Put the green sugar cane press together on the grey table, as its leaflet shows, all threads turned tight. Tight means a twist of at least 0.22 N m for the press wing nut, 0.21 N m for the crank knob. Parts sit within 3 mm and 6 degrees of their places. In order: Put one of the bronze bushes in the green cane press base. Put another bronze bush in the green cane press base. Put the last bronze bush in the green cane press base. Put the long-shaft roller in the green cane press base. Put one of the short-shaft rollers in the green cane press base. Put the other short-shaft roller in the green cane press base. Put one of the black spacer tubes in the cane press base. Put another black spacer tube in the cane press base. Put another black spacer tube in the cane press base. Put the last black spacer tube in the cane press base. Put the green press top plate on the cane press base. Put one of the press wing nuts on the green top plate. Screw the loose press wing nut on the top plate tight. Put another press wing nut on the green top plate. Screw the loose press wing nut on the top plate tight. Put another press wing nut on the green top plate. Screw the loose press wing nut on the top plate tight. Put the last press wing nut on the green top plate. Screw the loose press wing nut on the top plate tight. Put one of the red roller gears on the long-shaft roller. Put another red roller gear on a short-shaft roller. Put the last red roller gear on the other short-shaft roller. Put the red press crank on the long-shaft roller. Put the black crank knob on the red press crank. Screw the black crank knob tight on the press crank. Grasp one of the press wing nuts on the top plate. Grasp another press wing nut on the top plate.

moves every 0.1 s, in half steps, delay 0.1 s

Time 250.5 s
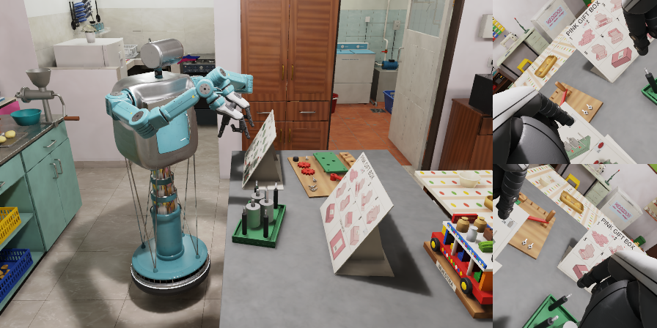C524 R485635625501600502598499482071t515488623i516604624m506544574e399621620 L492635661499600497402499521070t515513623i516399625m506456574e497608730

B462559453
B462559453
B463559453
B463559454
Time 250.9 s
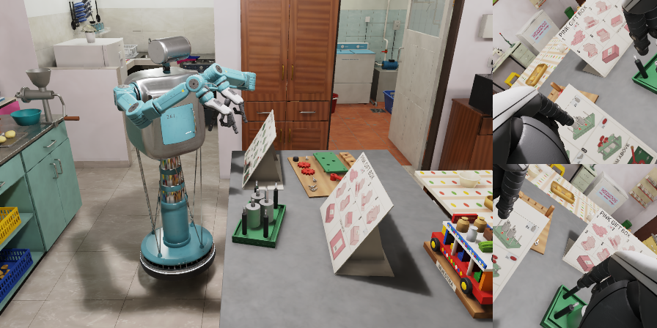C524 R474635642501600502595499468071t515488623i516604624m506544574e388621650 L486635677498600498406499535070t515513623i516399625m506456574e501608744

B464557455
B465555457
B467552459
B468549461
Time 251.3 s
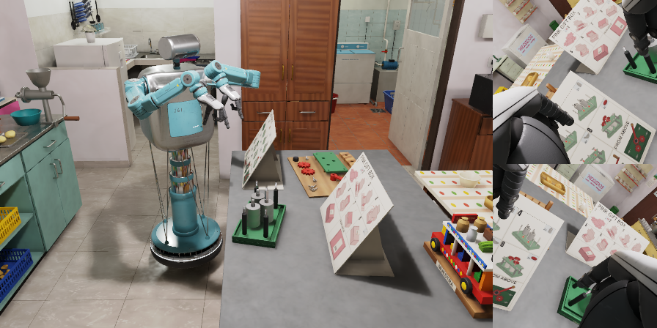C524 R466635660501600502589499455071t515488623i516604624m506544574e382621680 L483635693498600498412499548070t515513623i516399625m506456574e507608758

B470546464
B473543466
B475538469
B478534473
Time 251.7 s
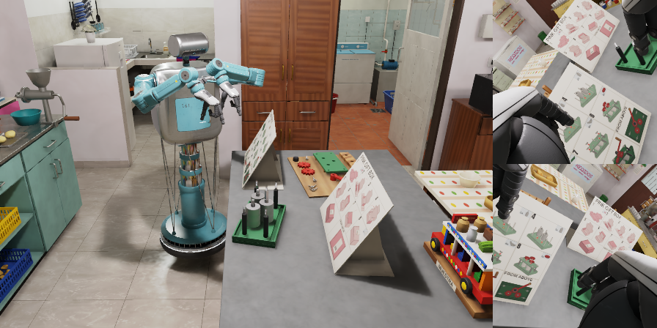C524 R461635676502600501584499445071t515488623i516604624m506544574e380621706 L482635707498600498418499558070t515513623i516399625m506456574e513608768

B481529477
B484524481
B487519485
B490514489
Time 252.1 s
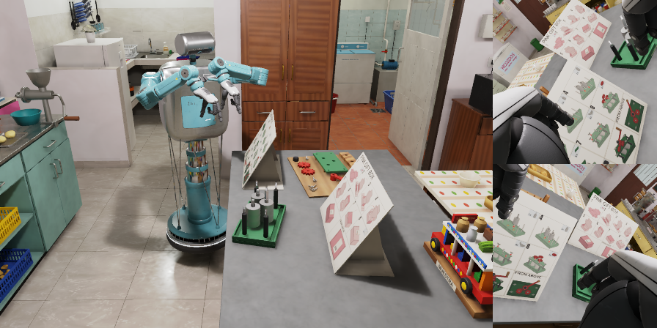C524 R459635685502600501580500440071t515488623i516604624m506544574e380621722 L482635715497600498422499563070t515513623i516399625m506456574e517608774

B494508493
hold
hold
hold
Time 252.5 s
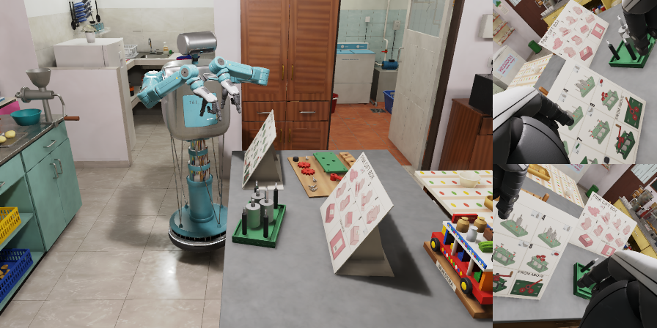C524 R459635687502600501579500439071t515488623i516604624m506544574e381621727 L482635717497600498423499564070t515513623i516399625m506456574e519608776

hold
hold
hold
hold
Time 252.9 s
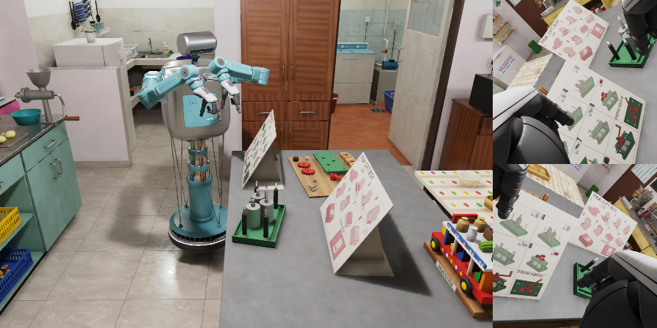C524 R459635687502600501579500439071t515488623i516604624m506544574e381621727 L481635716497600498423499564070t515513623i516399625m506456574e519608776

hold
B500502499
B500507497
B499512495
B498516493
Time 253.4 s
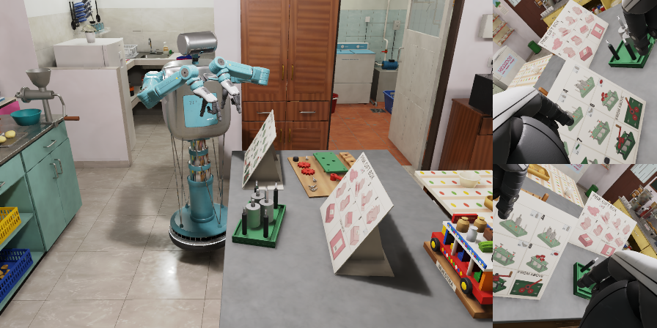C524 R459635688502600501579499438071t515488623i516604624m506544574e381621728 L482635716497600499424499565070t515513623i516399625m506456574e520608776

B498521490
B498526488
B498530486
B498534484
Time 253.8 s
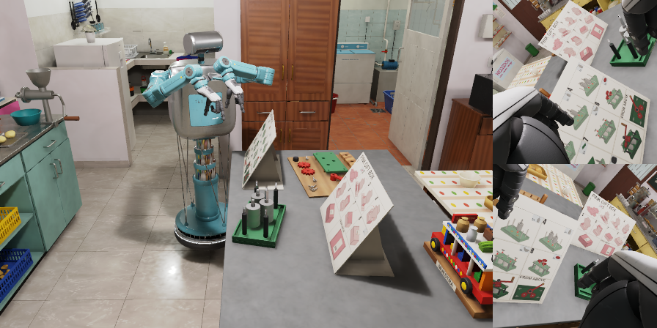C524 R464635691502600501576499436071t515488623i516604624m506544574e386621733 L488635719497600499426499567070t515513623i516399625m506456574e526608777

R505498503 B498538483
B497542481
B497546479
B497550477
